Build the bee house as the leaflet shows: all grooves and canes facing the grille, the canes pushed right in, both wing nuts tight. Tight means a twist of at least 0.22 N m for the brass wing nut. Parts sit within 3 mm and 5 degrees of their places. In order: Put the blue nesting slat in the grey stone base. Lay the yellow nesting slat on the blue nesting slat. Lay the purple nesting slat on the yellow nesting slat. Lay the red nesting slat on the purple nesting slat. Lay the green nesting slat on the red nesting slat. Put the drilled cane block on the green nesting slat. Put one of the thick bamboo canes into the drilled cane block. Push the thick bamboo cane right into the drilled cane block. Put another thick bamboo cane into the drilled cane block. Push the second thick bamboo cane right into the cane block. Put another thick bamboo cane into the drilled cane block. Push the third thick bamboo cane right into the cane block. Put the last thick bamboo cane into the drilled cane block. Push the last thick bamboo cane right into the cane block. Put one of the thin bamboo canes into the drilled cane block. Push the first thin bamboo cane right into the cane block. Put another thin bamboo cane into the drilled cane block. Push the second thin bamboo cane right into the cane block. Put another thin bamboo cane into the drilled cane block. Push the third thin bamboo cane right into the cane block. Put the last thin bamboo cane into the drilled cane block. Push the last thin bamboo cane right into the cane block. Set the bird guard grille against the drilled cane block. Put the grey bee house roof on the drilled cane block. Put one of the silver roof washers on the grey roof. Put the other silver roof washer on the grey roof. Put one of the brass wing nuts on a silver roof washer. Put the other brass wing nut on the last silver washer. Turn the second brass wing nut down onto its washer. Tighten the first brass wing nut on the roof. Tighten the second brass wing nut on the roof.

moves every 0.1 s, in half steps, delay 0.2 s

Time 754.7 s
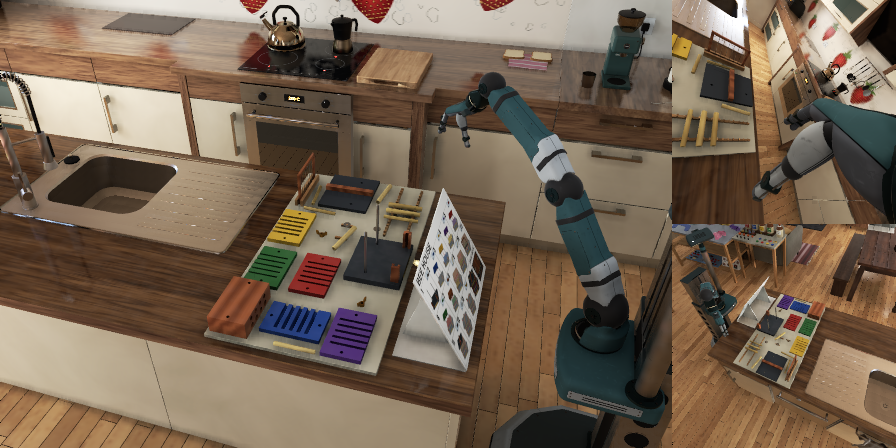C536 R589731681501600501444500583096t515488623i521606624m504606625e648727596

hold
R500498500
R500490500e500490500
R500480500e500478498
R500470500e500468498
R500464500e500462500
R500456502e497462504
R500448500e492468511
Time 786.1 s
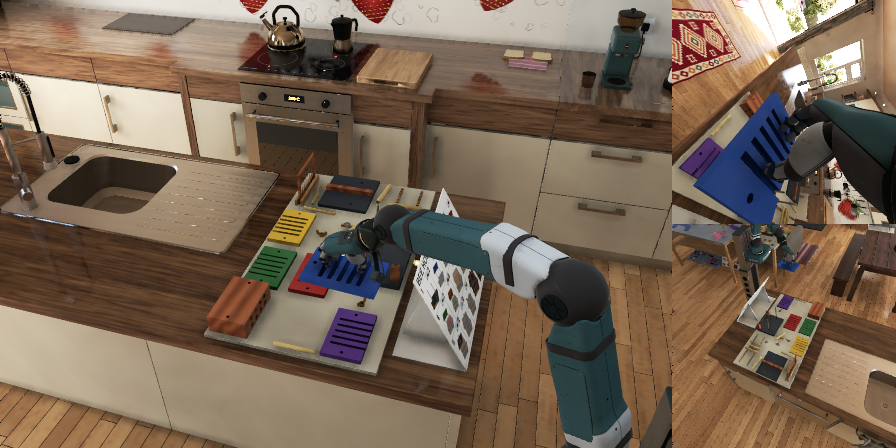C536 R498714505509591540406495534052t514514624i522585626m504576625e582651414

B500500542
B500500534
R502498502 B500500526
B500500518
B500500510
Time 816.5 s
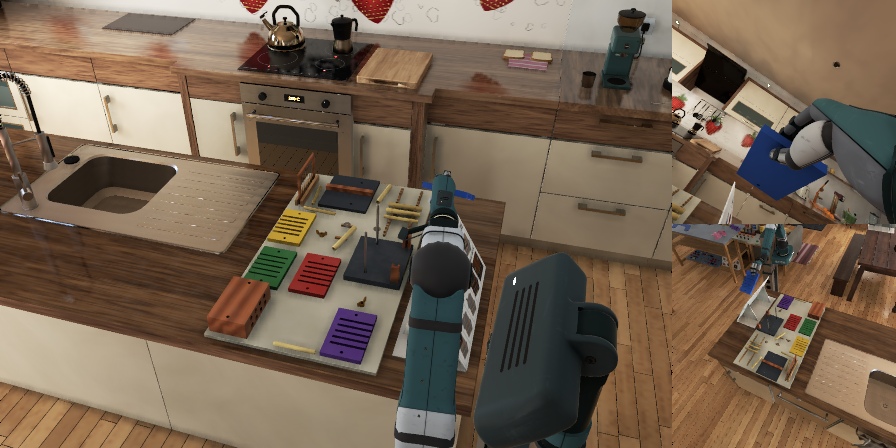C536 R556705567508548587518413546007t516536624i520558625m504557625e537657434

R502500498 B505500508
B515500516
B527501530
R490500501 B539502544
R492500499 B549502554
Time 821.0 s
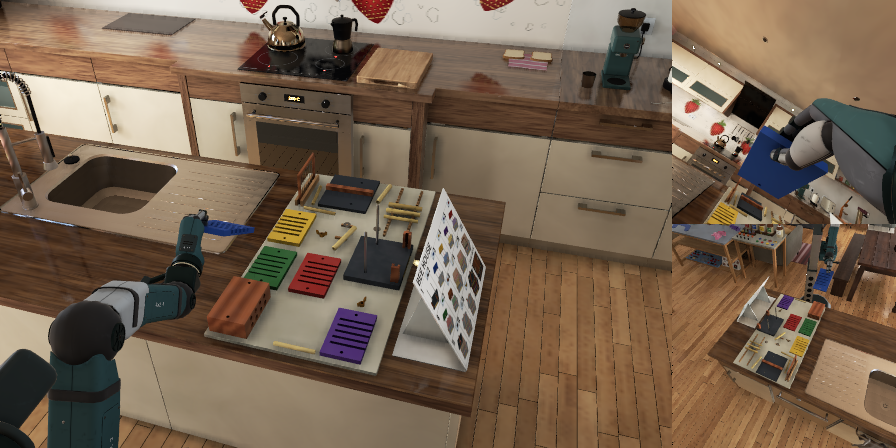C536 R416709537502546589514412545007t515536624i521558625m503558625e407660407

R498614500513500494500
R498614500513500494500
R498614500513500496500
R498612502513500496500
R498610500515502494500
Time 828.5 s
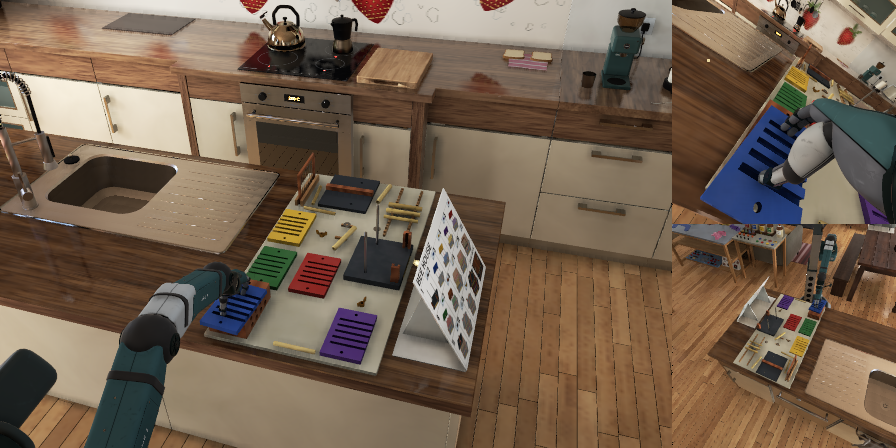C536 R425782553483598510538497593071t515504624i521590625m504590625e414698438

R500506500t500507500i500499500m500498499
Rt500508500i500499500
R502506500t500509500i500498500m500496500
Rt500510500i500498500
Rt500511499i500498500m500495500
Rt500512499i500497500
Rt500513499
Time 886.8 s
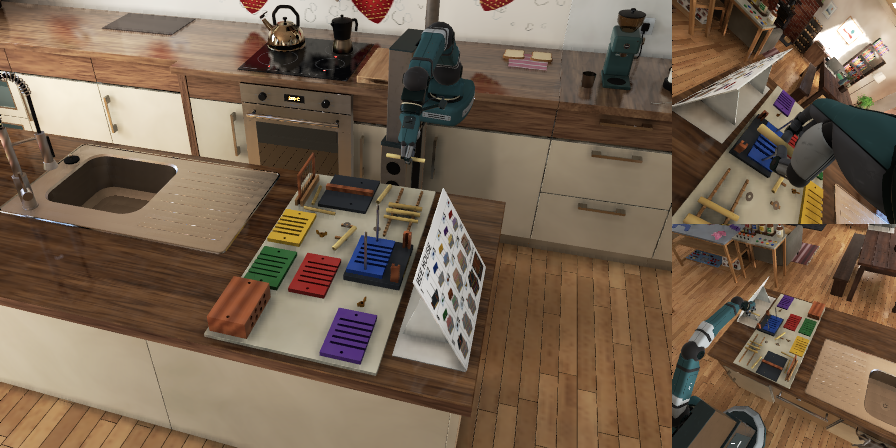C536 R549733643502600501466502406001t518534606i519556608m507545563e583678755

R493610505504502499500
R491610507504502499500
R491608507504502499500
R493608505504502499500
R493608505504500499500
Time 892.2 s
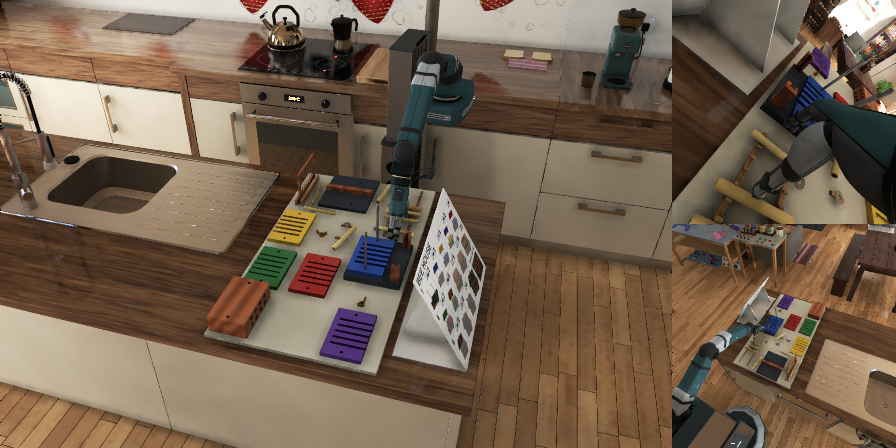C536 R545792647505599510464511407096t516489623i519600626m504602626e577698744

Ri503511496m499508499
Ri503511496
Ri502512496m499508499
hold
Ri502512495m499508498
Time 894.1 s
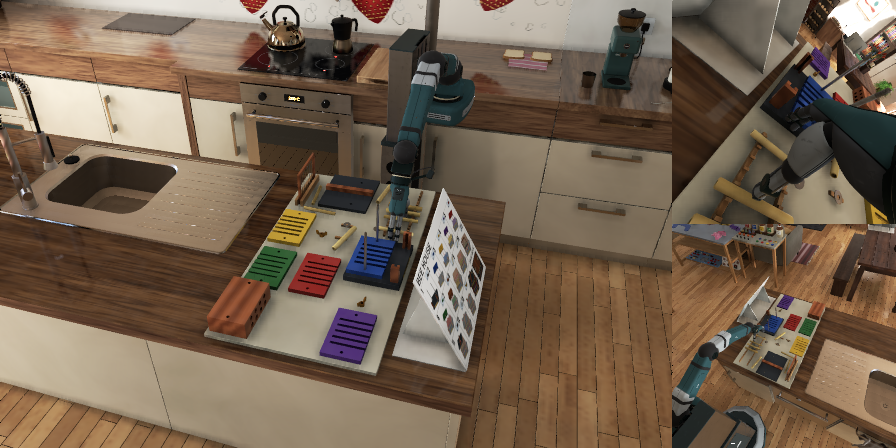C536 R546792647505599510464511407096t515488623i522611622m504605626e577697744

R499502496m500511497
Rm500511497
hold
Rm500512497
hold
Rm500512497
hold
Rm500513497
hold
hold
hold
hold
hold
Rm500514497
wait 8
Rm500514497
hold
hold
hold
hold
hold
hold
Rm499515496
hold
hold
hold
hold
hold
hold
R511500493t500511501i500493501m500498499
R527496492498498500500t500511502i500488501m500490500
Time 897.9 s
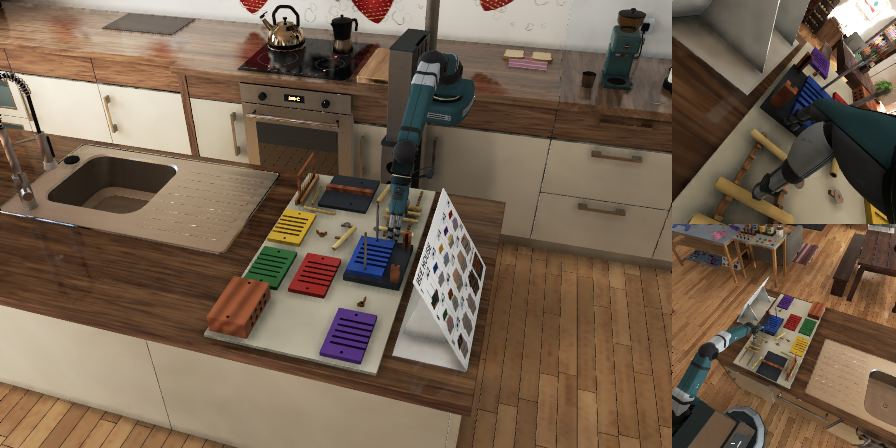C536 R546792647505599510464511407096t515488623i521606624m504606626e577697744

R554492489498494500500t500509501i500486500m501488500
R576484490498492500500t500507500i500496500m500487500
R592480492496490497500i500497500m500495500
R600478489496490497500t500501500m500499500
R605480488496488497500t500506500i500494500m500498500
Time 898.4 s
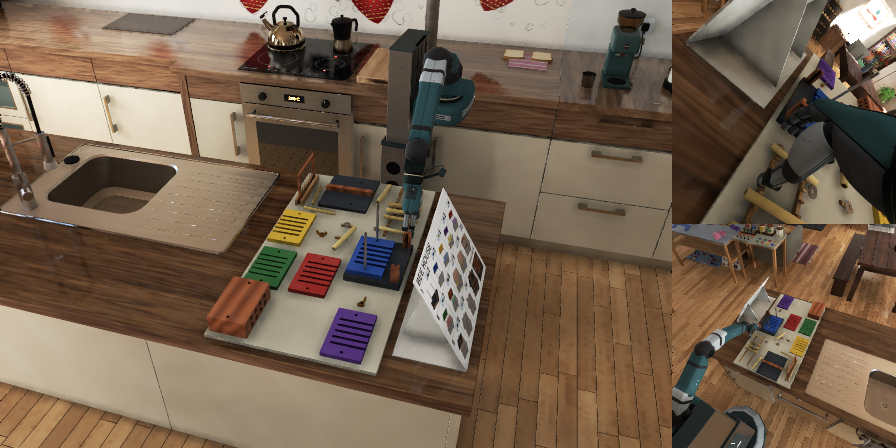C536 R558789645505600508469509406076t516502624i521592625m504593625e581694744

R607478488496488497500t500501500i500499500m500497500
R607478488494488497500
R607478486494488497500
R607480488496488497500
R607478488497488496500
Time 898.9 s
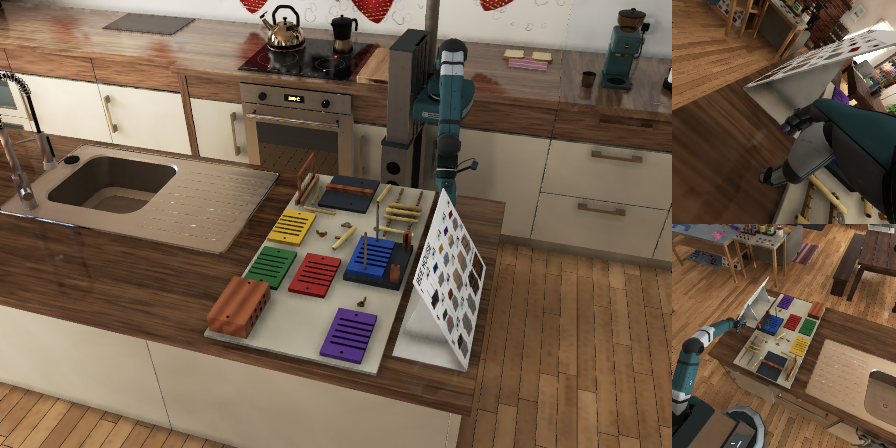C536 R586784642507600504479506402071t516504624i521589625m504590625e593688745

R607478488497490496500
R607478488497490496500
R607480488497488496500
R607480488497488496500
R607478488497488496500
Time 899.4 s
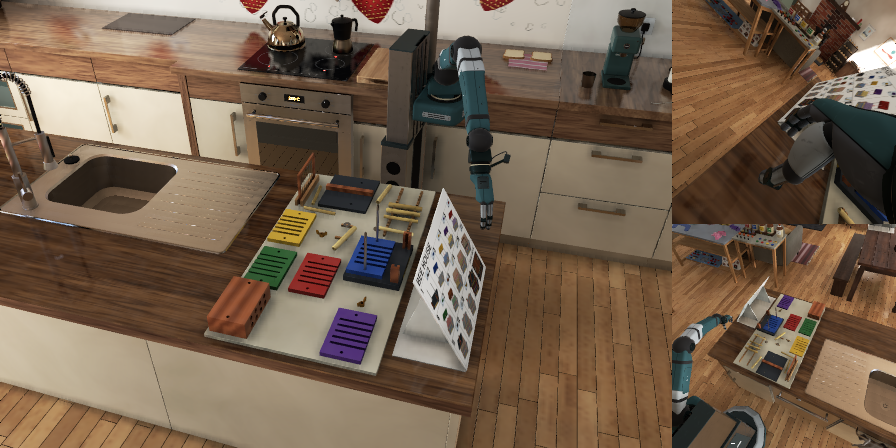C536 R610778639509600502489503401071t516504624i521590625m504590625e604686745

R607478488497490496500
R607480488497490496500
R605480488495490495500
R604478490495490495500
R604478490497490496500
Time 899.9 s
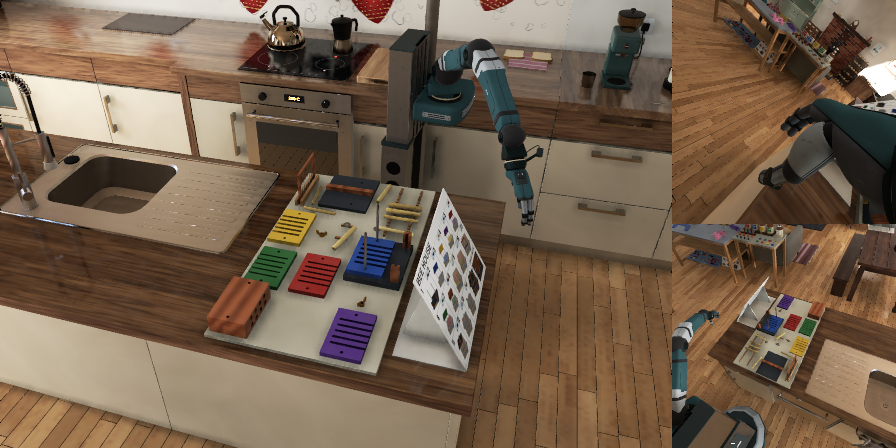C536 R638773635513599500499501400071t516504624i521590625m504590625e615688745

R596480489497492496500
R586484491499492496500
R561488494498494498500
R539492497
R518496498498500498500
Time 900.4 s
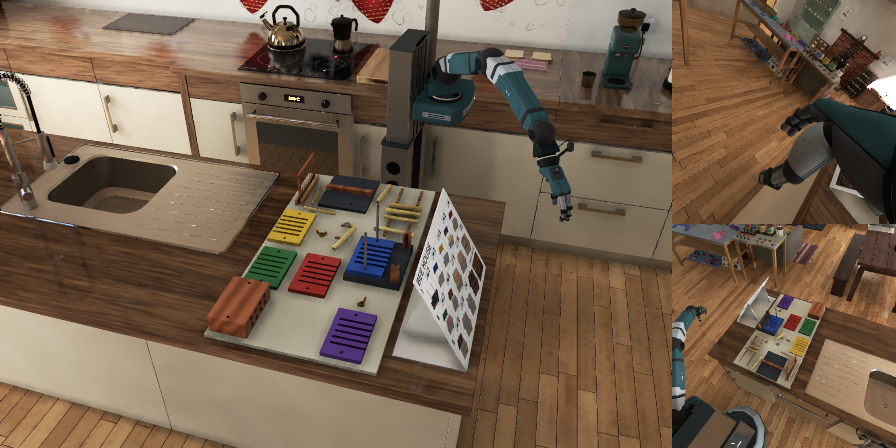C536 R666767632517599499509498400071t516504624i521590625m504590625e625695743

hold
hold
hold
B497500503
B487500510
B472499521
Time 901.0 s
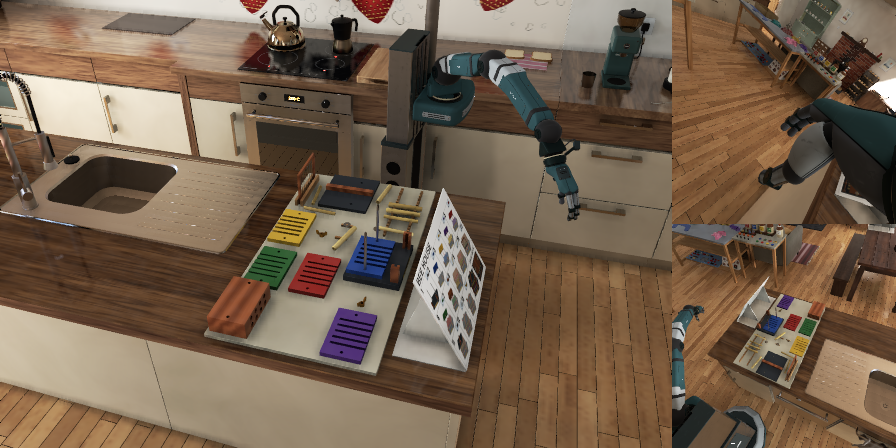C536 R669766632518598498509497400071t516504624i521590625m504590625e627697743

R497496504 B459499532
B449498539
R500500502 B442498543
B439498545
B441498544
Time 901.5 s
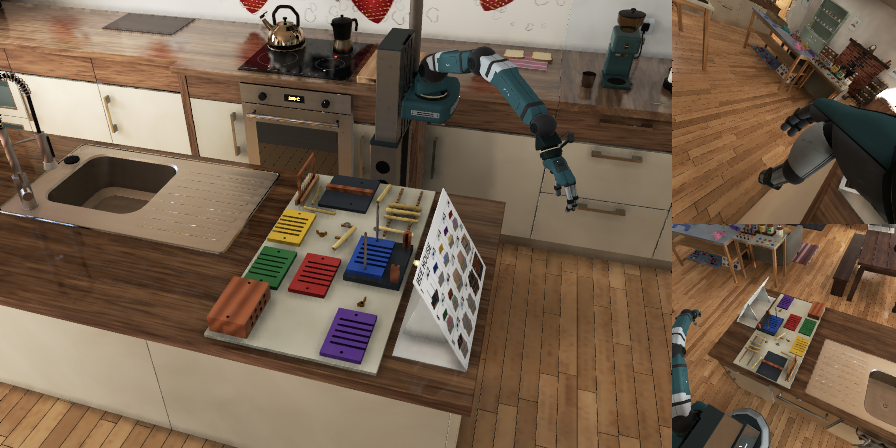C536 R671766645518598500518497402071t516504624i521590625m504590625e619697752

B447498541
B457498534
B468499524
B482499512
R501502496 B491500501
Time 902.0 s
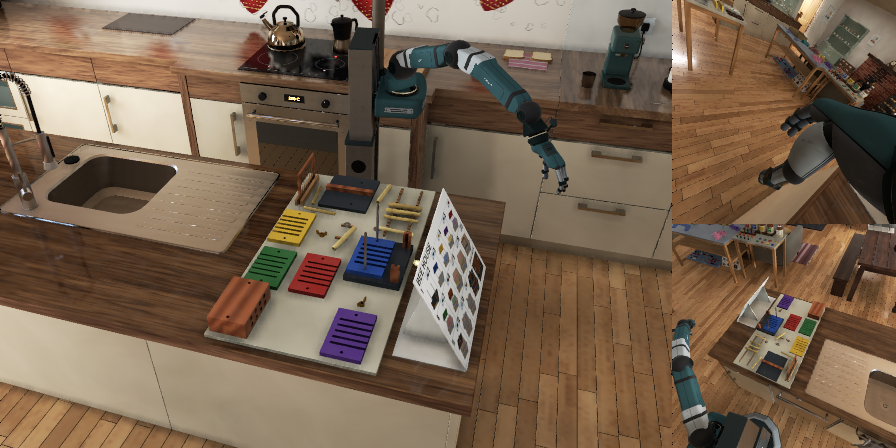C536 R670766670518598503533497406071t516504624i521590625m504590625e602697767

B488500494
B476500488
B462500482
B451501476
B443501473
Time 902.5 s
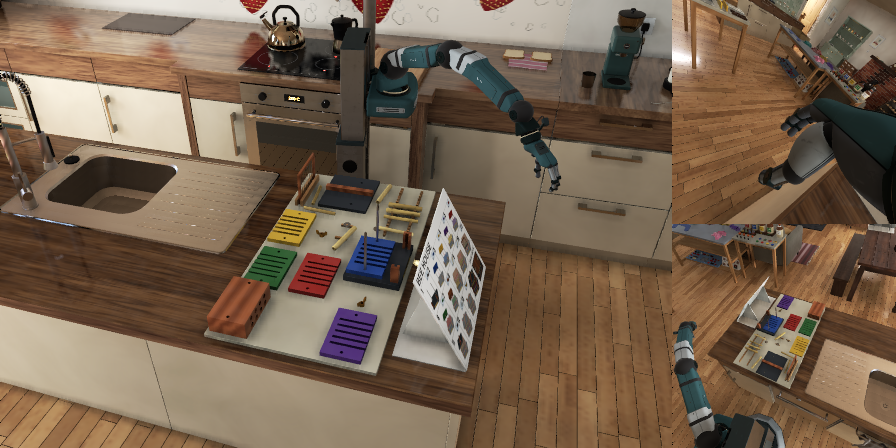C536 R662767671517598503534497406071t516504624i521590625m504590625e593698769

R500500500 B439501472
R498498502 B438501471
B439502470
B444501473
B453501479
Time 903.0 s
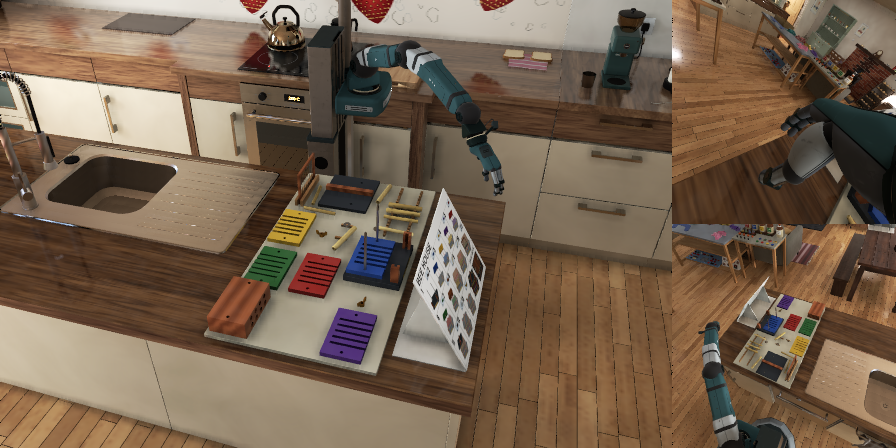C536 R615767666518598501524497403071t516504624i521590625m504590625e556697770

B463501484
R504502501 B476500489
B489500496
B495500492
B492500481
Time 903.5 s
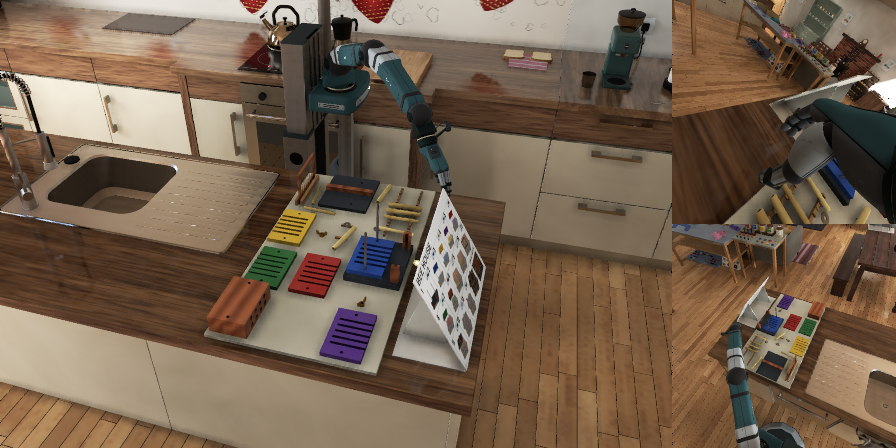C536 R579766665518598500517497401071t516504624i521590625m504590625e529697773

R494498497 B486501465
R490496499 B480501450
B476501439
B473502433
R498498500 B471502427
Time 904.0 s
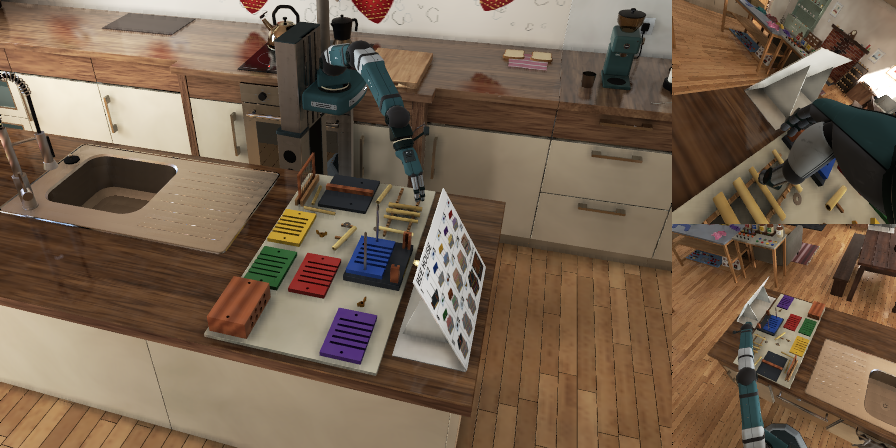C536 R560766660518598498509497400071t516504624i521590625m504590625e515697771

B471502428
R500500502 B472502433
B475502440
B479501451
B485501464
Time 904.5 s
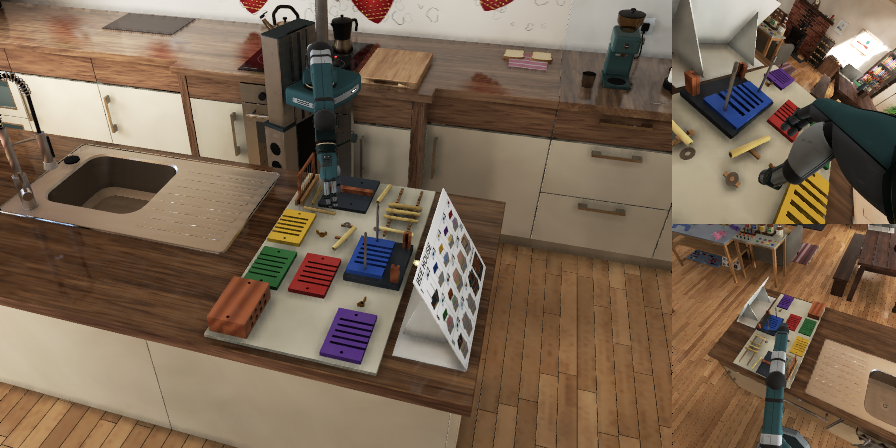C536 R489767654517598494481497402071t516504624i521590625m504590625e480697772

R504500499 B491501479
hold
R504500499
R502500500
hold
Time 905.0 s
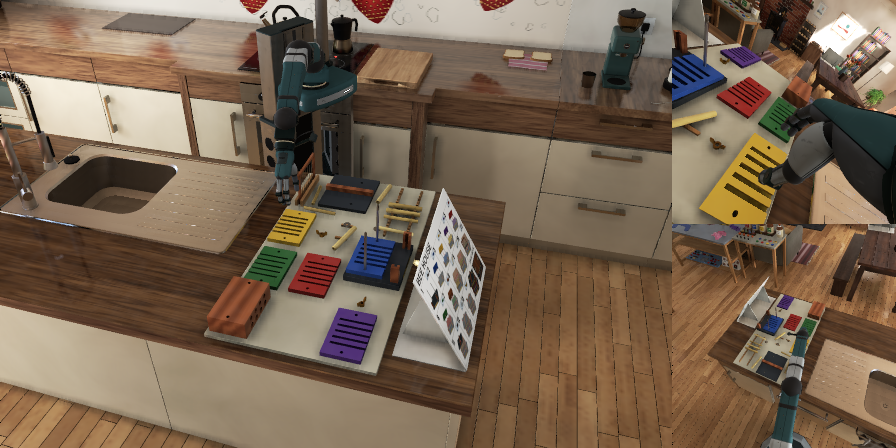C536 R460766657516598492470497405071t516504624i521590625m504590625e465697776

hold
R500500500
hold
hold
R500508500
R498522502
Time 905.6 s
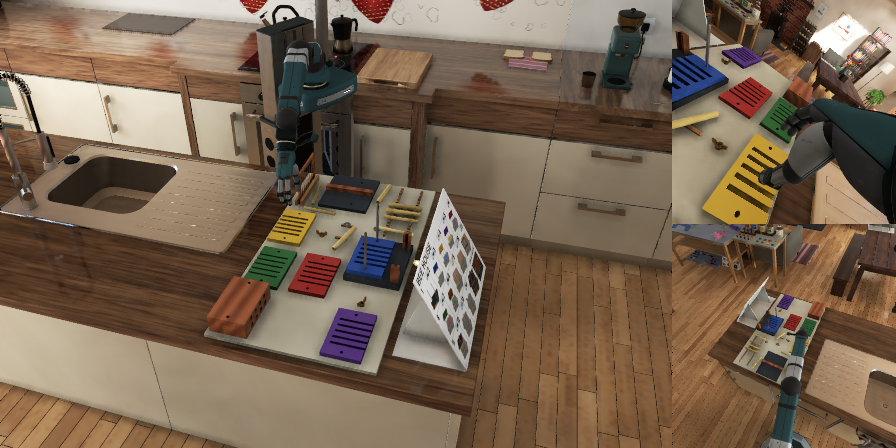C536 R461767657516598492470497405071t516504624i521590625m504590625e465697776

R498542502
R496558501
R496568501
R496564503
R497548504
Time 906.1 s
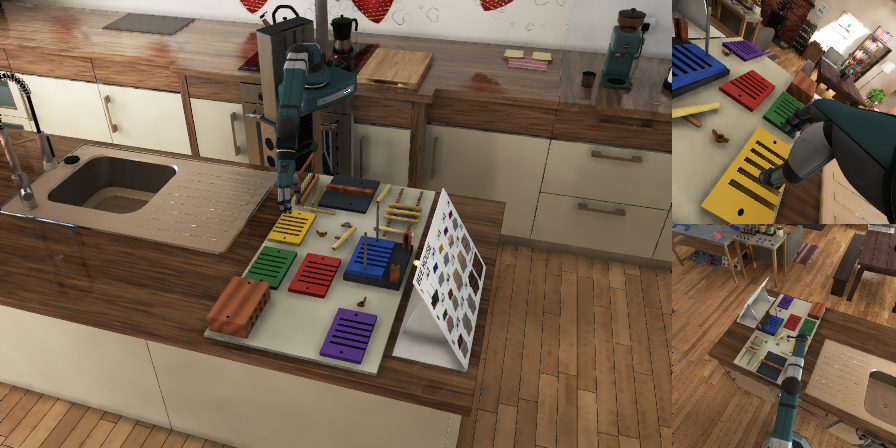C536 R460775657516598492470497405071t516504624i521590625m504590625e465700775

R498530502
hold
hold
R500500500
R500500500
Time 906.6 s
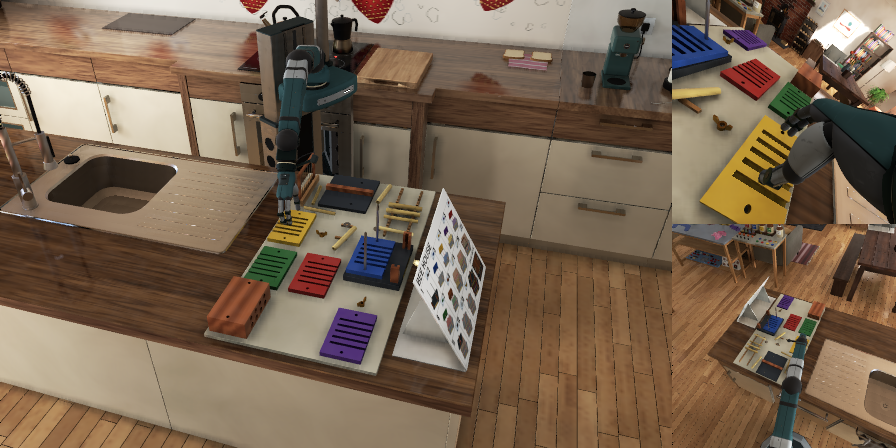C536 R460786658515598492470497405071t516504624i521590625m504590625e464705773

R500502500
R500510500
R500520500
R500530500
R500536500
R500532500
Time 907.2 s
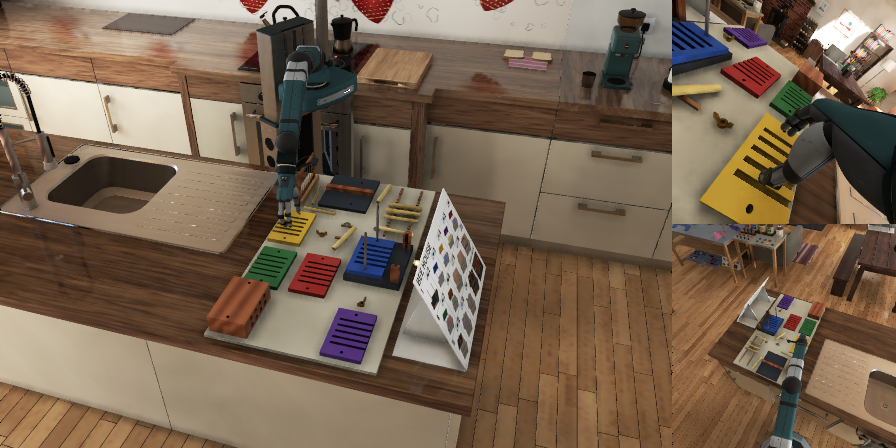C536 R460789658515598492470497405071t516504624i521590625m504590625e464706773

R500524502
R500512502
hold
Rt499500500
hold
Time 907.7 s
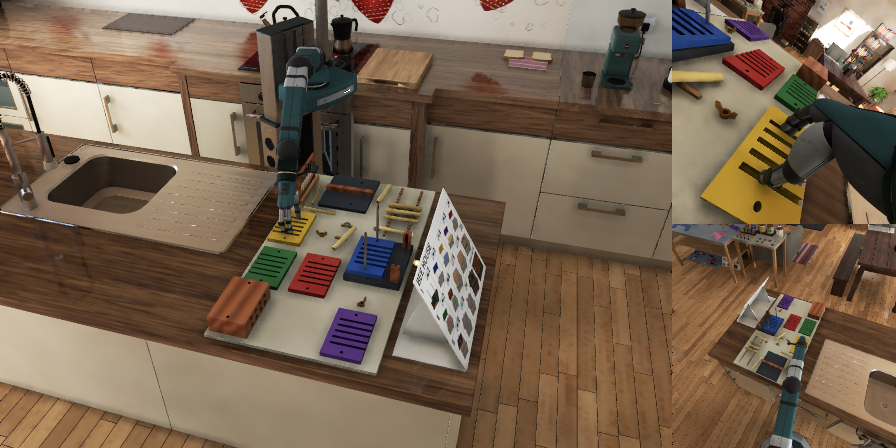C536 R460795658515598492470497405071t516504624i521590625m504590625e464710772

Rt499507500i500494500m500494500
R500502500t500513500i500488500m500488500
R500504500i500488500m500501500
Rt500507500i500497500m500497500
Rt501515499i500496500m500495499
Rt501521498i500493499m500491499
hold
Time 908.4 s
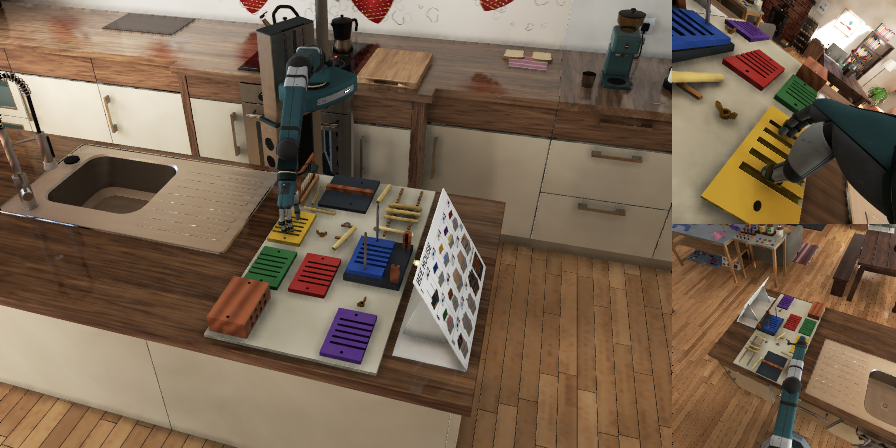C536 R460795658515598492470497405058t515510624i521578625m504587625e464710772

hold
hold
hold
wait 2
R498496498 B500500500
R498490498
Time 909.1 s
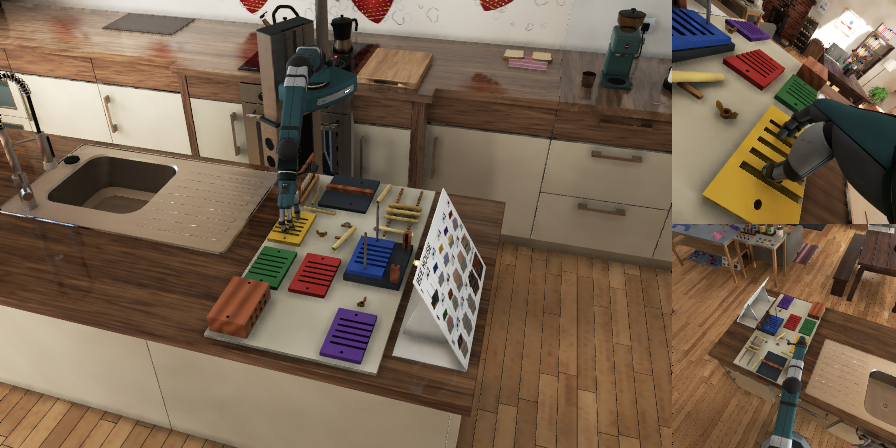C536 R460795658515598492470497405053t515512625i521571624m504588625e464710772

R498484498
R500482500
R500488500
R500494500
hold
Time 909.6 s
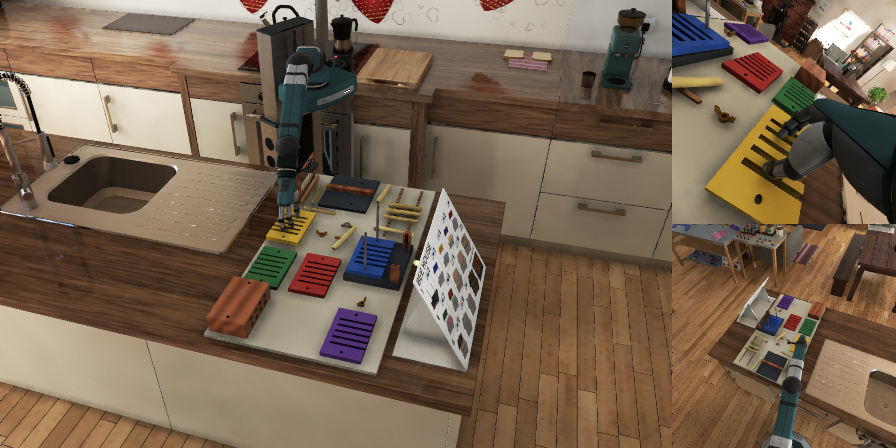C536 R459792658515598492470497405051t516515625i521571624m504591626e464708772

hold
R491492507500502500500
R478482513500504500500
R458464527500508500500
R440452538500510500500
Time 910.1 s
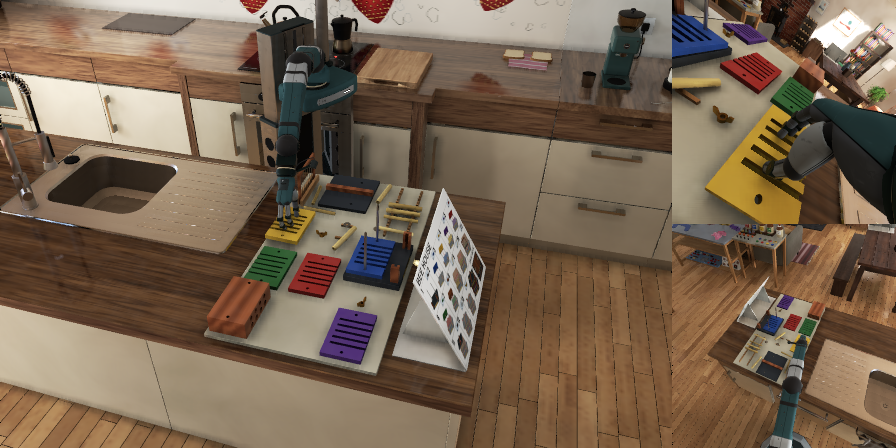C536 R458791659515598492469497405051t516515625i521571624m503591626e464707773

R429440545500512500500
R423436550500514500500
R420436552500514500500
R418436552502514500500
R418434552502514500500
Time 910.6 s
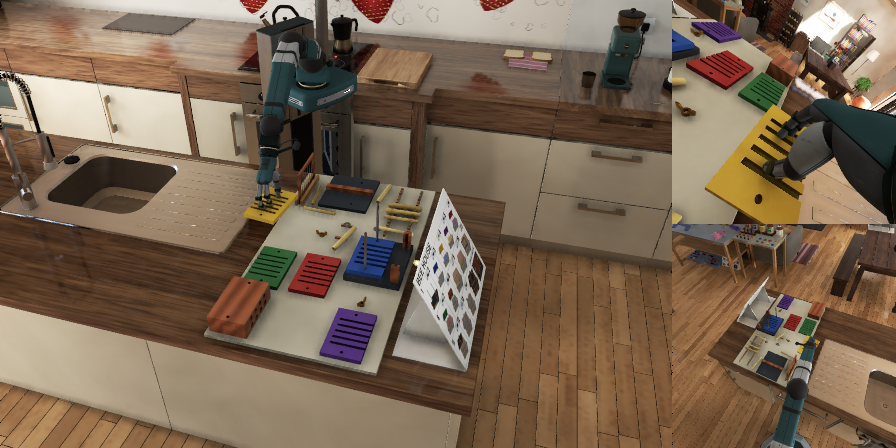C536 R443778668515598489460496408051t516516625i521571624m503592626e458691780

R419434550500514500500
R418436552500514500500
R418436552502514500500
R418434552502516500500
R418434552500516500500
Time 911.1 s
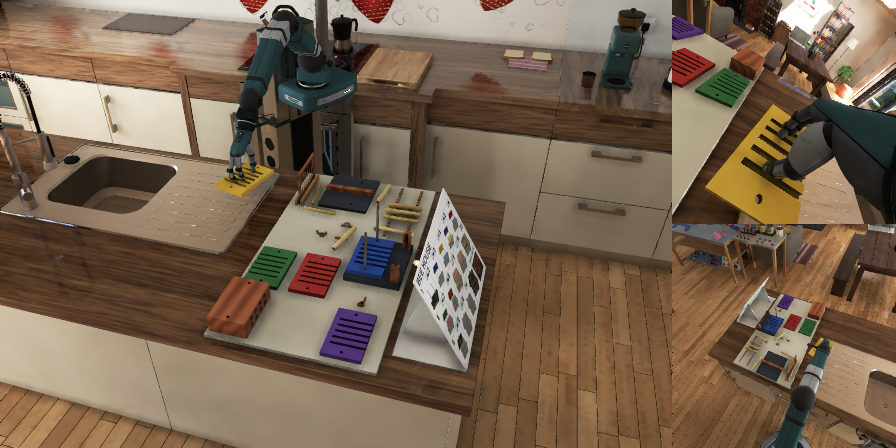C536 R420759683514598487447496415051t516516625i521571624m503592626e452676792

R418436552500516500500
R418436552502516500500
R419436550502516500500
R418436552500516500500
R418434552500516500500
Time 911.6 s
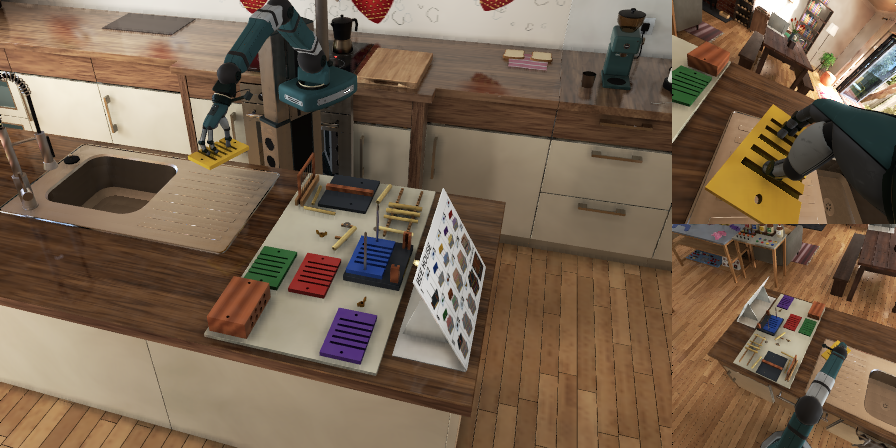C536 R398742697512598485435497424051t516516625i521571624m503592626e447668803

R418436552500516500500
R418436552500516500500
R418436554500516500500
R418434554500516500500
R418436552500516500500
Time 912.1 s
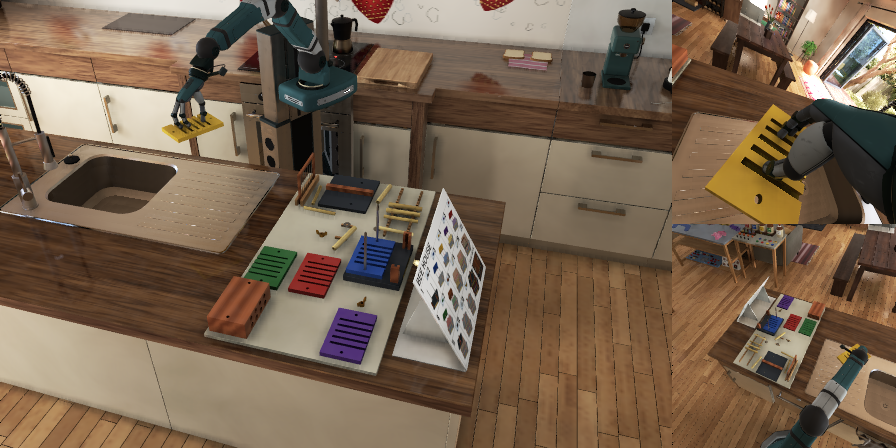C536 R379727709510598484425497433051t516516625i521571624m503592626e442664811

R423440548500514500500
R432446543500512500500
R451460532500510502500
R469476522
R484490512500502500500
